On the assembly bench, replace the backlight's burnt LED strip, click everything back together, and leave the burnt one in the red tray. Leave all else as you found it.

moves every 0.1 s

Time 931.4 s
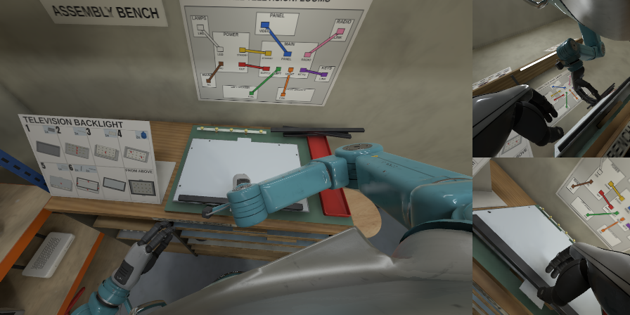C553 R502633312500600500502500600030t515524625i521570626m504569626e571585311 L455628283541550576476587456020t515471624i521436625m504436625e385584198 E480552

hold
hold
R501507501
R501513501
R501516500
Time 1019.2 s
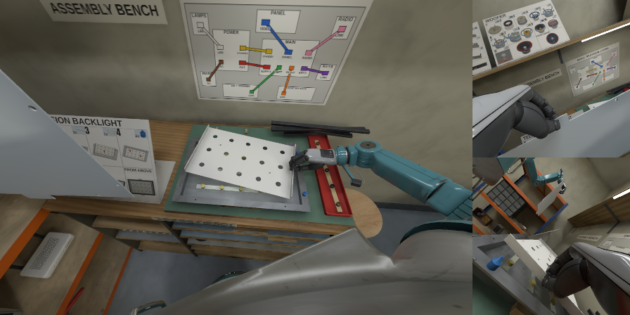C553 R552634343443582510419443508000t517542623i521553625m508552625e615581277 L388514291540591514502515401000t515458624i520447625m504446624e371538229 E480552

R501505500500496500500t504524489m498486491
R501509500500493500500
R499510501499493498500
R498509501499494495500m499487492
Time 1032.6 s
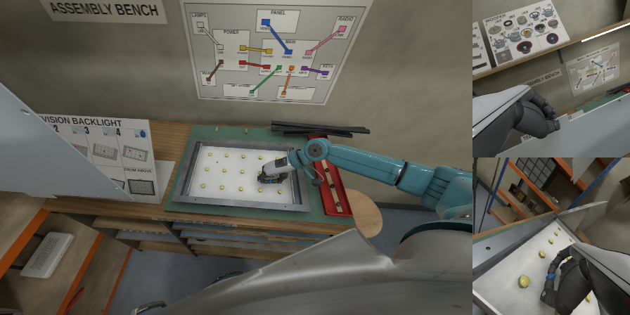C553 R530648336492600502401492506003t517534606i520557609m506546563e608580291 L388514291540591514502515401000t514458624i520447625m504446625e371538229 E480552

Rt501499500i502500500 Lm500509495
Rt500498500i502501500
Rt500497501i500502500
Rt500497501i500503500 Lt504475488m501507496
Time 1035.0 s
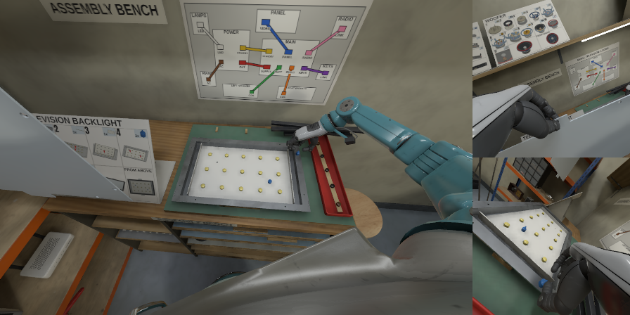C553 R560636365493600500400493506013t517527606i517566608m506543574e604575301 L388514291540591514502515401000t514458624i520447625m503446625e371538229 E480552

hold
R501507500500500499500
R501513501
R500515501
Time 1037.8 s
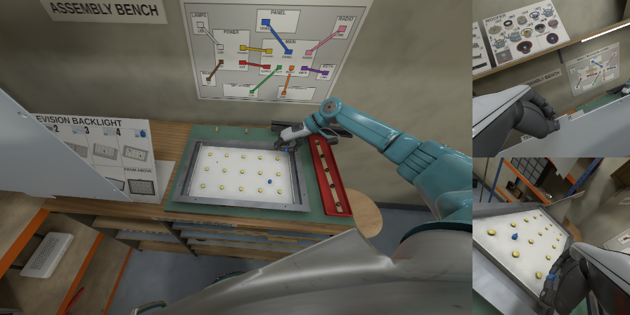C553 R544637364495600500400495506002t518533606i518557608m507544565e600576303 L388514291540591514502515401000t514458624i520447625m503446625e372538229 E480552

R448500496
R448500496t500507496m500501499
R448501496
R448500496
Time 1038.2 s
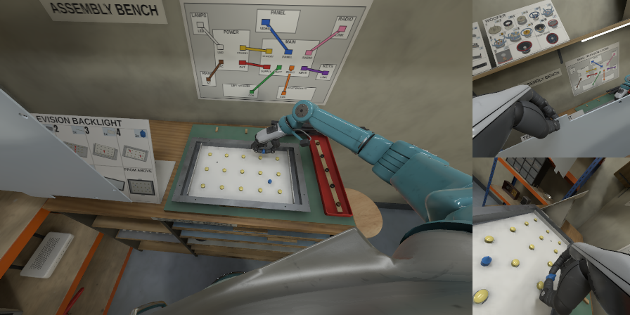C553 R522637362495600500400495506002t518533606i518558608m507544563e590580307 L388514291540591514502515401000t514458624i520447625m503446625e371538229 E480552

R449500495
R448500496
R448501496
R448500496
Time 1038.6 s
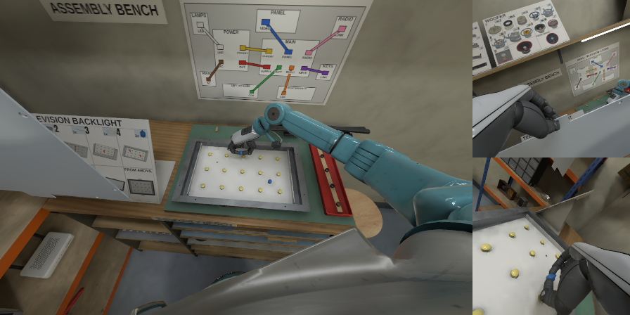C553 R500637360495600500400495506003t518533606i518558608m507545563e576584311 L388514291540591514502515401000t514458624i520447625m503446625e371538229 E480552

R449500496
R455504496i502491495
R465511497
R478517498501501500500
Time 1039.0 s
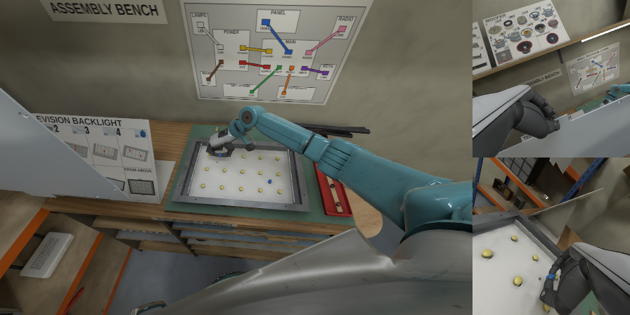C553 R481639358495600500400495506003t518533606i519558608m507545563e561585313 L388514291540591514502515401000t514458624i520447625m503446625e372538229 E480552

R491520499
R498516500m500501499
R500508500
hold
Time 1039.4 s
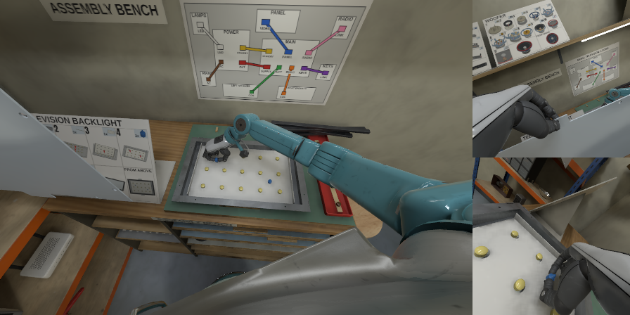C553 R479645358495600500400495507003t518533606i519558608m507545563e557587311 L388514291540591514502515401000t514458624i520447625m503446625e371538229 E480552

hold
hold
R501500499503500502500
R502500498505500505500
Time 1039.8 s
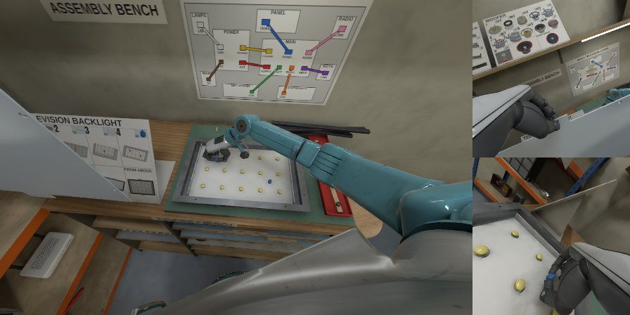C553 R479645358494600502400493507003t518533606i519558608m507546562e558587311 L388514291540591514502515401000t514458624i520447625m503446625e372538229 E480552

R502502498504500504500
R501504499
R500506500500500501500
R500507500
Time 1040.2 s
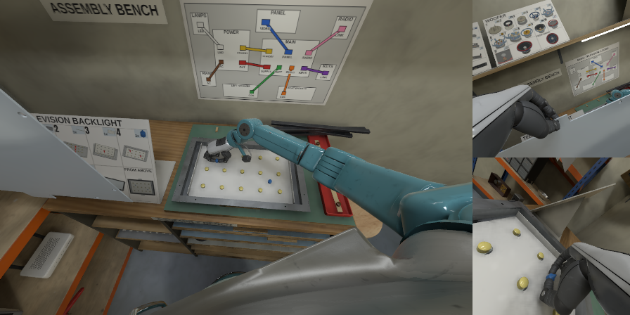C553 R479646358489599506401489507003t518534606i519558608m507546562e560589309 L388514291540591514502515401000t514458624i520447625m503446625e372538229 E480552

R500506500t501509495i502489494
Rt501511494i502488493 Lm502508496
Rt501512494i502486492
Rt502514493i500485491
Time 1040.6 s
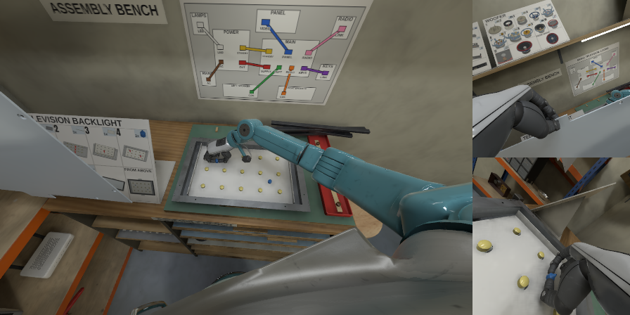C553 R479647358489599506401489507003t517534606i520558608m507546562e560589309 L388514291540591514502515401000t514458624i520447625m504446625e371538229 E480552

Rt503515492i501483490 Lm500510495
R500505500
R500509500i504483489
R500512500 Lm502508496
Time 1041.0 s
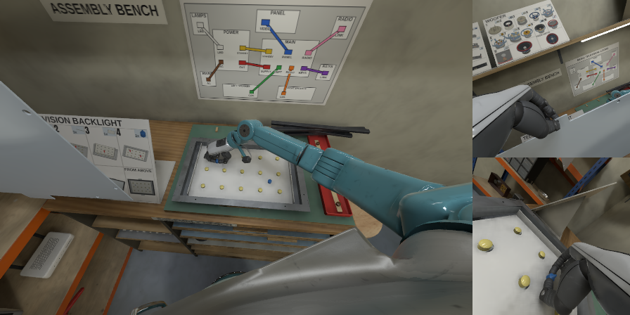C553 R479648358489599506401488507003t518534606i518558608m507546562e559589309 L388514291540591514502515401000t514458624i520447625m503447624e371538229 E480552

R500512500
hold
R501509500
R501506499 Lm500510495
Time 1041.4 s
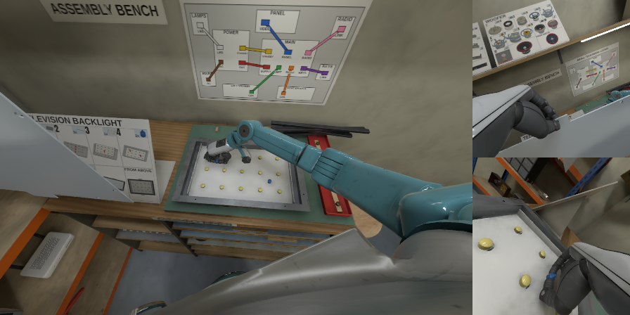C552 R479648358489599506401488506003t518534606i518558608m507546562e559589309 L388514291540591514502515401000t514458624i520448625m505446625e371538229 E480552

R501501499e503497502
R500499499
R500499500
Rt501514492i503485490
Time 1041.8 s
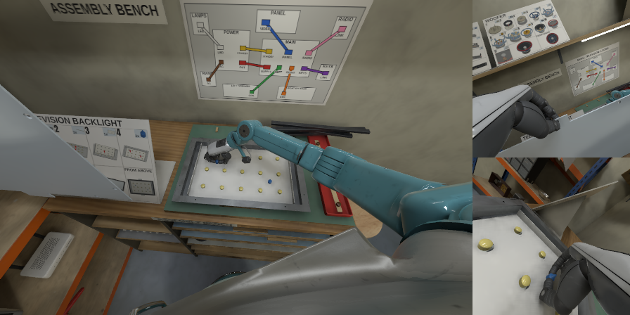C553 R479648358489599505401489507003t518534606i518557608m507546562e560589310 L388514291540591514502515401000t514458624i520448625m504446625e371538229 E480552

Rt500510494i502489493 Lm501508496
Rt500507496i501492495
Rt500505497i501494496
Rt500502499i501498499
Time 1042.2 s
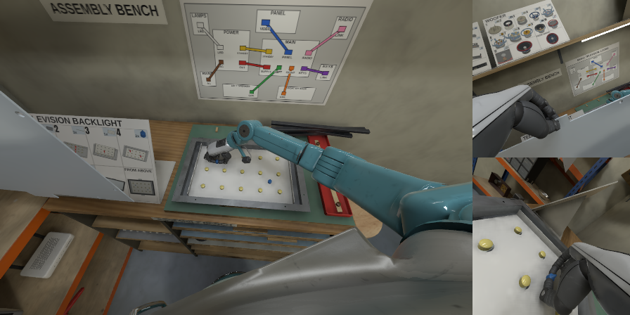C553 R479648358489599505401489507003t518534606i518558608m507546562e560589310 L388514291540591514502515401000t514458624i520448625m504446625e371538229 E480552

Rt500499500i501500500
Rt500498500i500501500
Rt500497501i500502500
Rt500497501i499502500
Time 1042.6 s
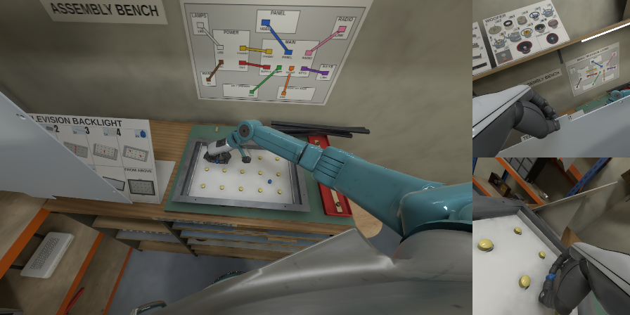C553 R479648358489599505401489507006t518531607i519560609m507546562e560589310 L388514291540591514502515401000t514458624i520448625m504446625e371538229 E480552

Rt500495500i499507499m500499502
Rt499493501i499507499m500498506
Rt499493501m500498507
Rt499495500m500499507
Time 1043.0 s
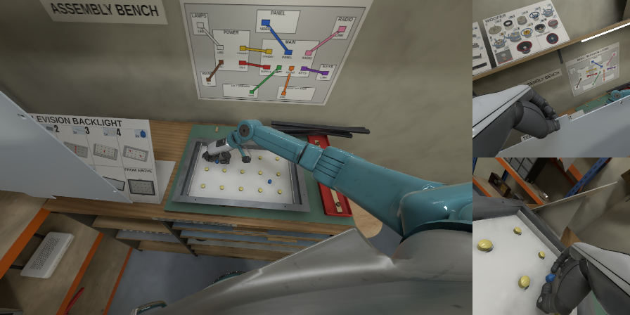C553 R479648358489599505401489507015t517525607i517567608m507543568e560589310 L388514291540591514502515401000t514458624i520448625m504446625e371538229 E480552

R501498500t499496499m500500506
R501487500
R502473500t500501500m500500503 L501499500
R512464499500502500500t501505500 L503500500
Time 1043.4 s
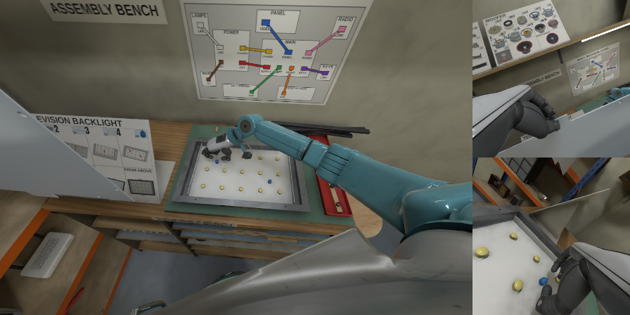C553 R480640358489599506401489507017t517523606i517567608m507543574e562587311 L388514291540591514502515401000t514458624i520448625m504446625e372538229 E480552

R525463498500504499500 L506501500e499500496
R540474498499507499500t500503500 L511502500e498499493
R550486497498510499500 L516503501e497498488
R555494496498511499500 L521504501t505475488m501509495e497497488
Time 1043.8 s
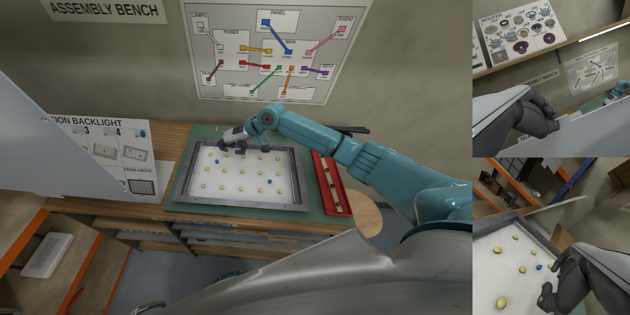C553 R497630357492599506402491519013t517527606i517567608m507543574e579584309 L393515292540591514502515401000t514458624i520448625m504446625e371538226 E480552

R556494497498510499500 L525505501500500500500
R556494497498510499500 L530507501
R556494498498510499500 L535508503
R556494497498510499500 L541509503
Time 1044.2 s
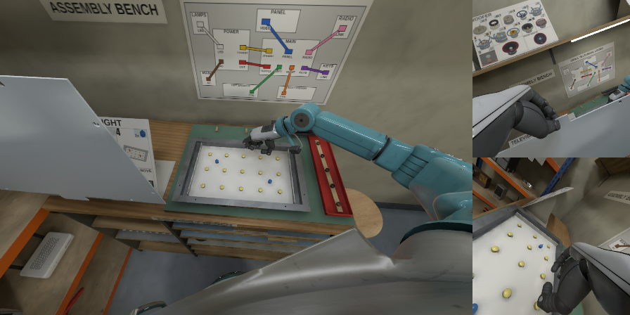C553 R521628356494600505406492533013t517527606i517567608m507543574e599578302 L406518293539591514502514401000t515458624i520448625m505446625e371538225 E480552

R556494497498510498500 L545510503
R555494497498511498500 L547511502
R555494497498511499500 L549512503
R556494497498510499500 L550512503
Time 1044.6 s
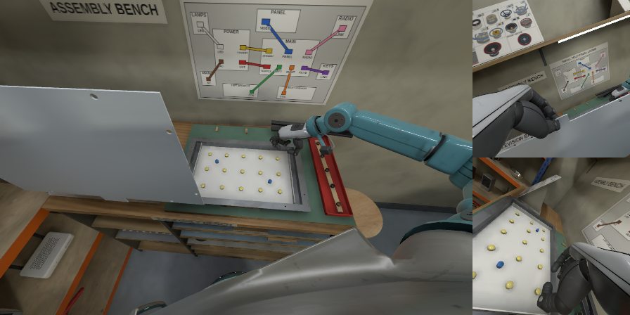C553 R542625355496600503411495546013t517527606i517567608m507543574e615567293 L424523294539591514502514401000t515458624i520448625m505446625e372539231 E480552

R556494497498510498500 L550511503
R556494497498510498500 L549511503
R555494497499510499500 L549512504
R555494497499511499500 L549512506
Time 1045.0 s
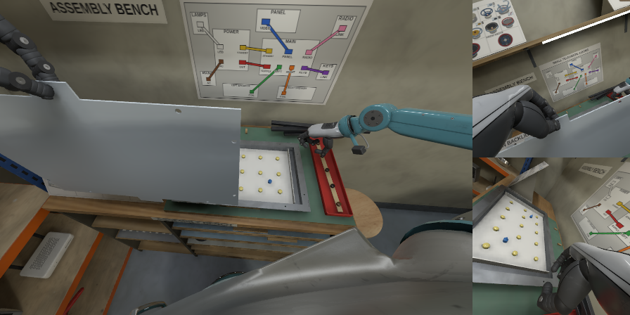C553 R568622354498600502420498560013t517527606i517567608m507543574e624548287 L448529296539591514502514401000t515458624i520448625m505446625e377538243 E480552

R554495497498510499500 L549512508
R544496498498508499500 L547512510
R532496499499506499500 L546513512
R517497499500504499500 L544513516501500500500
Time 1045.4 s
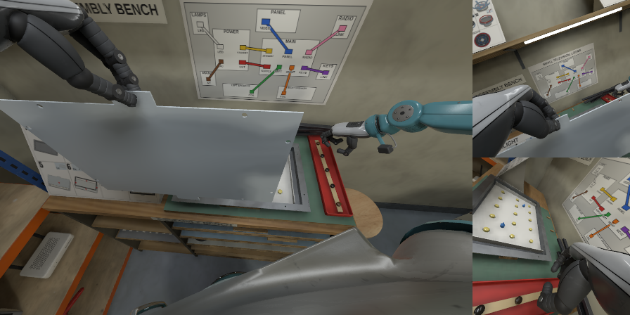C553 R585620354500600500427500568013t517527606i517567608m507543574e626533284 L467535301539591514502514401000t515458624i520448625m505446625e387536258 E480552

R507499500 L542513520
L539512524501500500500
L537512528502500500500
L534513532
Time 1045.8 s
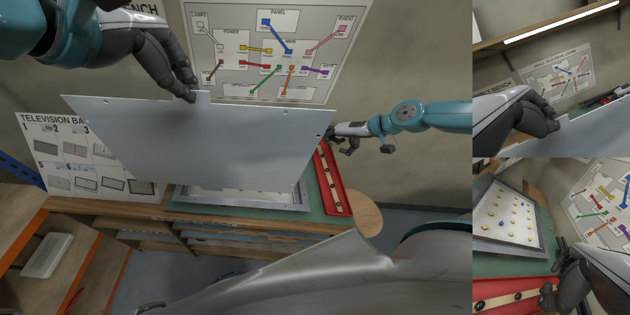C553 R586620354500600500428500569013t517527606i517567608m507543574e626532284 L484540312539591515502516401000t515458624i520448625m505446625e400536271 E480552

L530513535502500500500
L526512539503499500500
L524512542503499500500
L521512543503500500500
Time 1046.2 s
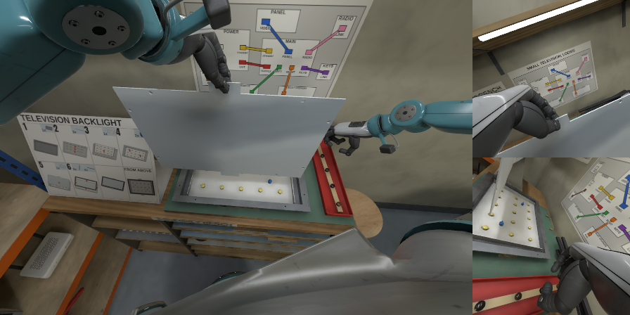C553 R586621354501600500428500569013t517527606i517567608m507543574e626532284 L495546329538591518502518402000t515458624i520448625m505446625e411538278 E480552

L518512545503500500500
L516511545503499500500
L514510545503499500500e522500507
L511509543503499500500
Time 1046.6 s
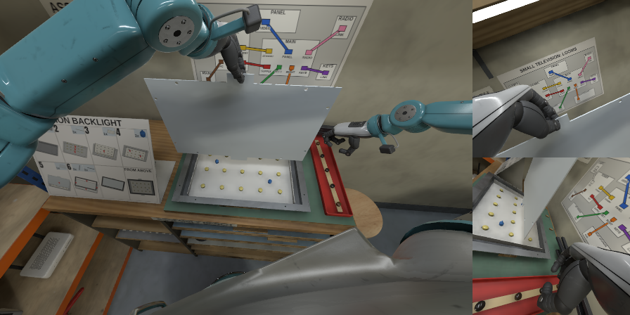C553 R585621354501600500428500569013t517527606i517567608m507543574e626532284 L502551348538590520502521402000t515458624i520447625m505446625e422540282 E480552

L509508542503500500500e520495505
L508508539e519489504
L507506537502499499500e520483504
L505504532502499499500e517484502
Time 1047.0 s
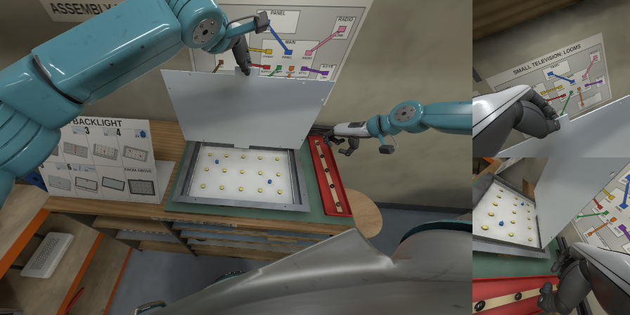C553 R585621354500600500428500569013t517527606i517567608m507543574e626532284 L506555363538590522503523403000t515458624i520447625m505446625e431536284 E480552

L503503528e518487502
L501502524e518489502
L500501520e515490500
L500500515e511493499
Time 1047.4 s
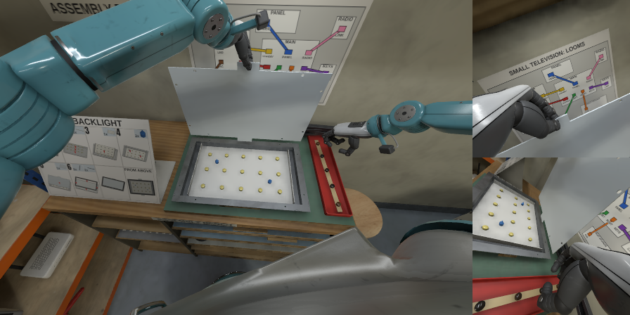C553 R585621354500600500428500569013t517527606i517567608m507543574e626532284 L506556373538590523503524403000t515458624i520447625m505446625e438531285 E480552

L500500511e509495499
L500500508e508497500
L500498506e506496499
L500499502501500500500e502497500
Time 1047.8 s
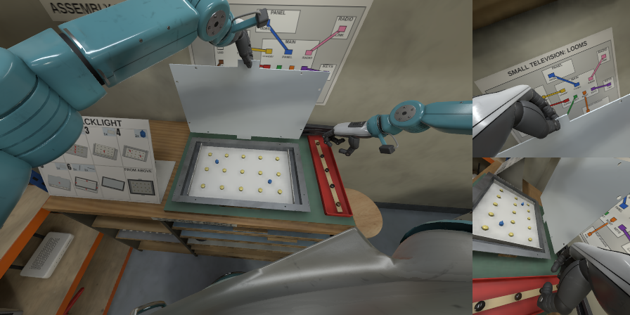C553 R585621354500600500428500569013t517527606i517567608m507543574e626532284 L507556376538590523503524403000t515458624i520447625m505446625e442530285 E480552

L499499501
hold
hold
hold
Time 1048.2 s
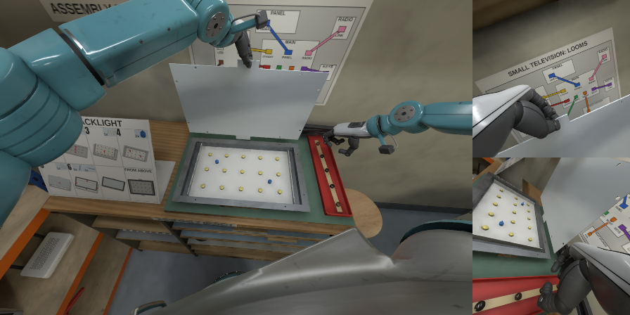C553 R585621354500600500428500569013t517527606i517567608m507543574e626533284 L507557376538589524503524403000t515458624i520447625m505446625e442529285 E480552

Lt506475488m500510495
hold
R499500499
hold
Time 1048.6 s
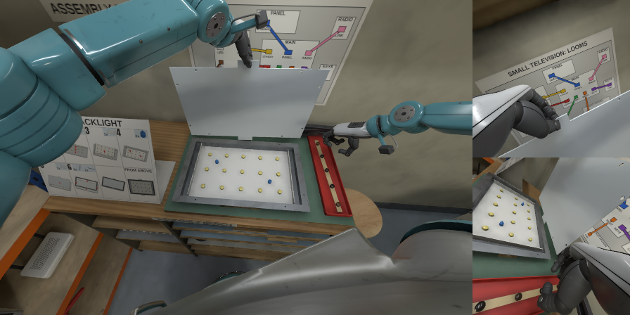C553 R585621354500600500428500569013t517527606i517567608m507543574e626533284 L507557376538589524503525403000t515458624i520447625m505447625e442529285 E480552

hold
hold
Rt500500501i500501502m500500501
Rt501494509i499509511m499501512
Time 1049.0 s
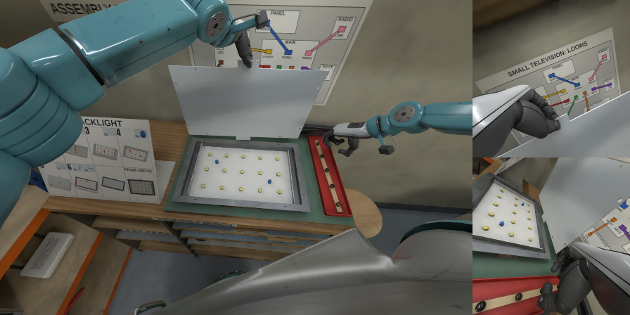C553 R585621353500600500428500569013t517527607i517567608m507543574e626532284 L507557376538589524503525403000t515458624i520447625m505447624e442529285 E480552

Rt501481516i500523517m498512532
Rt501471516i501531514m498540547
Rt500470509i504525506m498559538
Rt499478501i504512500m500544519
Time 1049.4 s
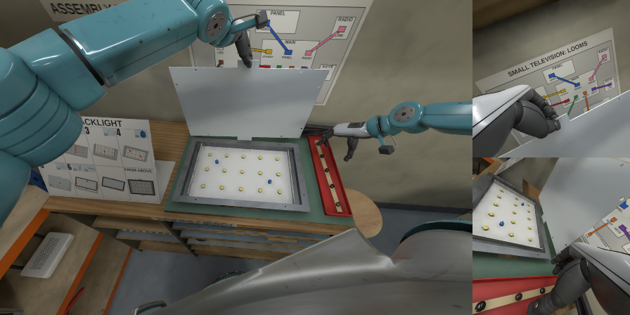C553 R585621354500600500428500569084t518495625i519601626m504588626e626532284 L507557376538589524503525403000t515458624i520447625m505447625e442529285 E480552

Rt497489498i503506498m500525502
Rt497495499m500512499
hold
hold
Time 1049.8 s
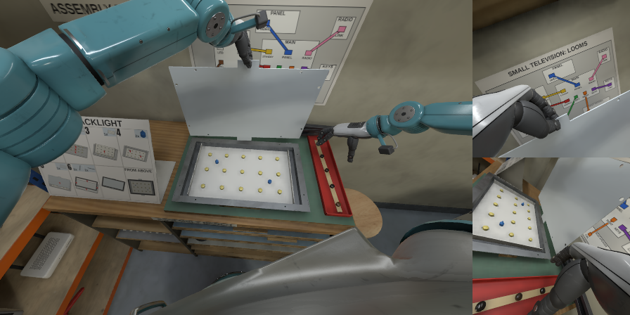C553 R585621354500600500428500569096t515488623i521601626m504606625e626532284 L507557376538589524503525403000t516458624i520447625m505447625e442529285 E480552

hold
L499500507500502500500
L499502514500503500500
L499509513500503500500t504475488m500508496
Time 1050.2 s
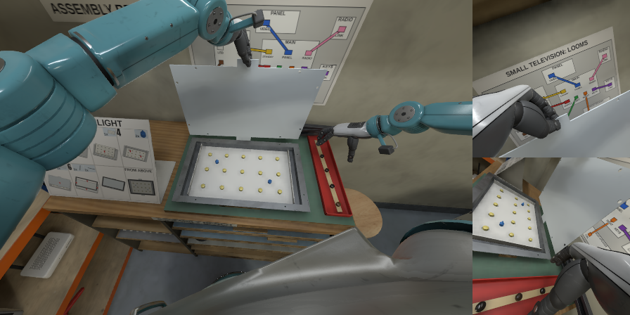C553 R585621354500600500428500569096t515488623i521601626m504606625e626532284 L506558379539590522500524403000t516458624i520447625m505447624e446530285 E480552

L500513505
L498513488501502501500
L497510471501503500500
L495508459500504500500e450500496
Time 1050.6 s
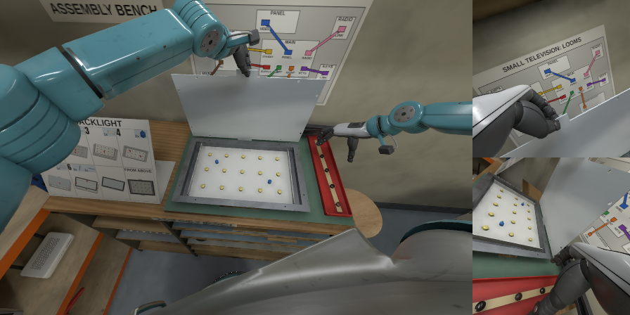C553 R585621354500600500428500569096t515488623i521601626m504606625e626532284 L506563373539589522496525403000t515458624i520447625m504447625e439533285 E480552

L496508453499505500500e455498494
L497510452499507500500e461500493
L497513453500507500500e464505491
L497517454501507500500e467510490
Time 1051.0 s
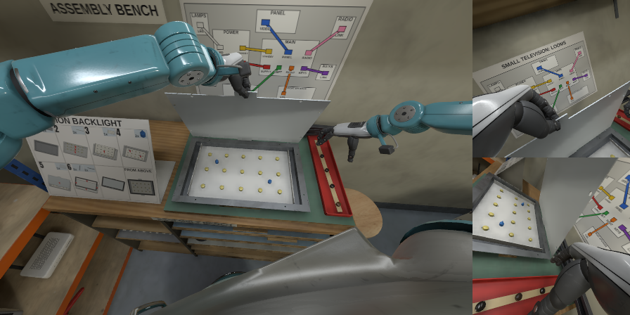C553 R585621354500600500428500569096t515488623i521601626m504606625e626532284 L505568353541589519488526404000t515459624i520448625m504447625e421534282 E480552

L497520455503507500500e471515490
L497524456508504500500e473525489
L497527456513502499500e477537488
L497530458516501499500t504473487i499517491m500507496e481546486
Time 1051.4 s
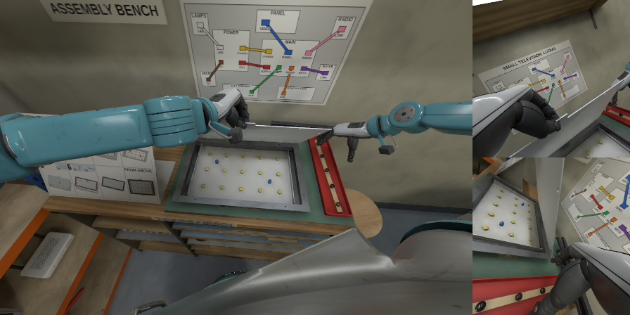C553 R585621353500600500428500569096t515488623i521601626m504606625e626532284 L504577337542586528484537409000t515459624i520448625m504447624e410545277 E480552

L497532460517500499500e486550483
L498534463517500498500e490552479
L498536465518501498500i498516493m501506498e493554475
L497539468518500499500e495554470
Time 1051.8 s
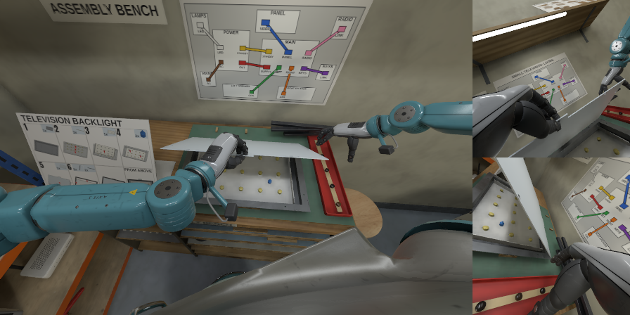C553 R585621353500600500428500569096t515488623i521601626m504606625e626532284 L503593321544574551484562423000t516459624i523448625m504447624e405567268 E480552

L497540470517500499500i497514493e498551467
L498542473517500499500i496512494m500507496e500545465
L499545476518500499500i497514493e503540465
L499546479518501499500t505473487i501520490e507534468
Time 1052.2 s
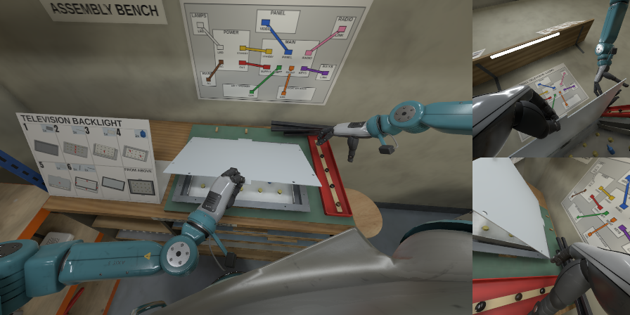C553 R585621354500600500428500569096t515488623i521601626m504606625e626532284 L502610310544558568486579441000t514459624i519448624m504447624e406587254 E480552

L498547482518501499500i500518491m500507497e511529474
L499548486518500499500i501519490m501506497e518525482
L500547488517500499500i500518491m501505498e524522489
L500538491513500499500
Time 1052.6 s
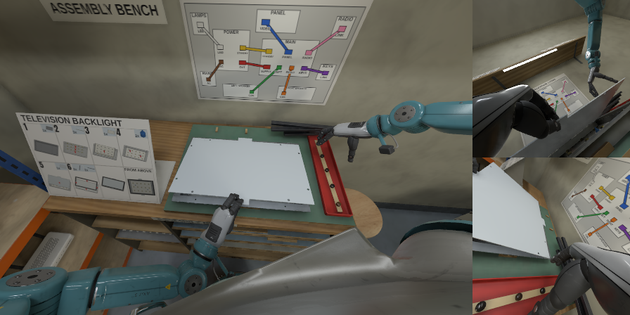C553 R585621353500600500428500569096t515488623i521601626m504606625e626532284 L502629305545539580487592463000t515459624i520448624m504447624e413598245 E480552

L500527495509501499500i499517492m500506498
L500514498505500500500
hold
L500500500t503472486i497514493m501505497
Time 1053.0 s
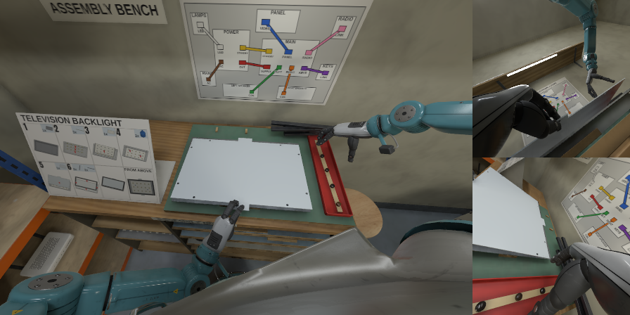C553 R585621353500600500428500569096t515488623i521601626m504606625e626532284 L502634304546533583487594469000t516460624i523449625m503448624e419601244 E480552

hold
hold
R487501505501497500500 L500505503501500500500i501520490
R473502510502493499500 L500511504503500500500t506473487i502521489m500506497
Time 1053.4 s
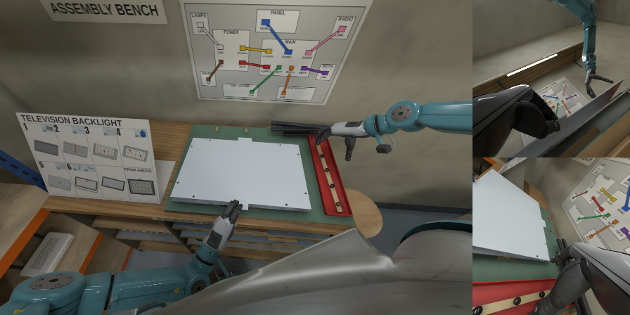C553 R582621355500600501426500567096t515488623i521601626m504606625e626534285 L502636305546532583487595470000t514459624i520448624m504447624e419601244 E480552

R461504515503491498500 L500513503504500500500i501520490
R455504519505490498500e491554510 L500511502504500500500i499516493
R451503521506489498500e483556515 L500510501504500500500t503472486i498514493m501505498
R449503521506489497500 L500509500503500500500i499516492m501504498
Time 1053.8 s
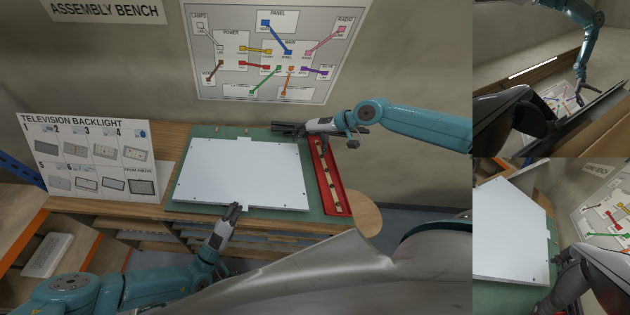C553 R562623363503600508416498555096t515488623i521601626m504607625e622555289 L502640305546527585487596476000t514459624i518448625m503447624e425603244 E480552

R450505520505489497500 L500507500i501520489
R450504521505489498500 Li499518492m501506498
R450504520506488498500 Li497514494
R450504520506488498500
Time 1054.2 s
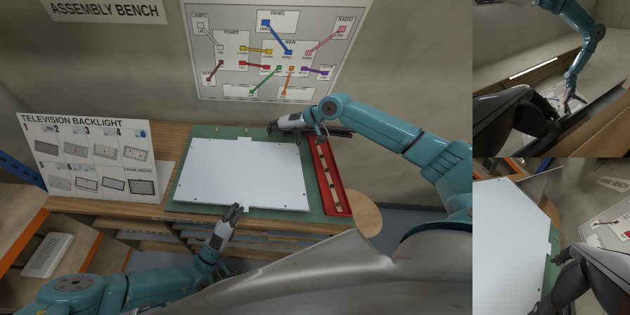C553 R541625371504599516408498540096t515488623i521601626m504607625e608571298 L502641305546526585488596477000t515459624i521447625m504447625e427604244 E480552

R450504520505489498500 Lt503473487i497515493m500507497
R450504520505489498500 Li499519490
R450504520506489497500 Li501521489
R451504520506489497500
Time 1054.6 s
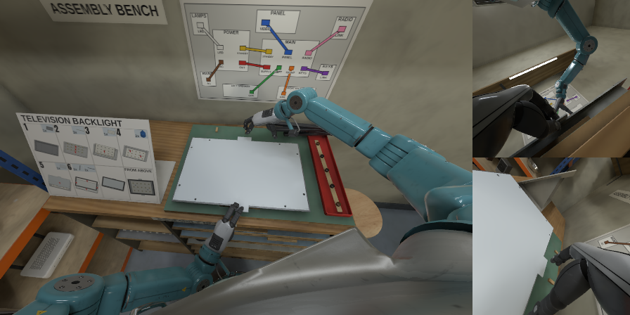C553 R523626379504597523404498526096t515488623i521601626m504607625e590578309 L502641305546526585487596477000t515459624i521448625m504447625e427604244 E480552

R453505520506488498500 Li498516492m500506497
R458508518506488498500
R469516512 Li497514493
R482524507 Lt501472486i494509496m501505498
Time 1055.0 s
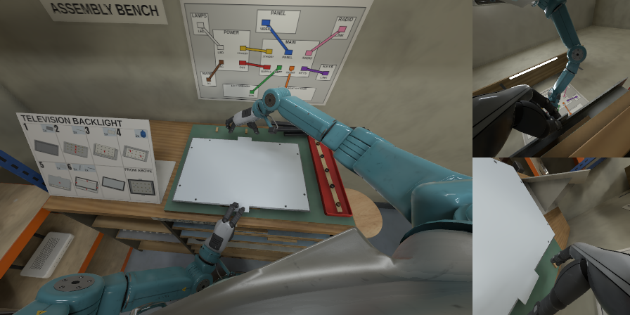C553 R505630386503595530401500512096t515488623i521601626m504607625e571579315 L502641305546526585488596477000t517459624i525448625m503447624e427604244 E480552

R493528503 Li495511495
R498526501 Lt503473487i499518491
R498517500500499500500 L499500500
R496508500 Lt503474487m501507496
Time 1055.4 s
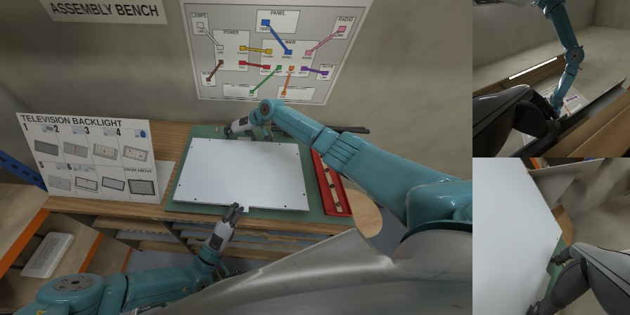C553 R503640386503595530401500511096t515488623i521601626m504607625e565582314 L502641305546527585487596477000t515459624i522447625m503446625e427604244 E480552

R495502501 Li498517492
R495500501
R497500501
L500500500500500500500i501520490
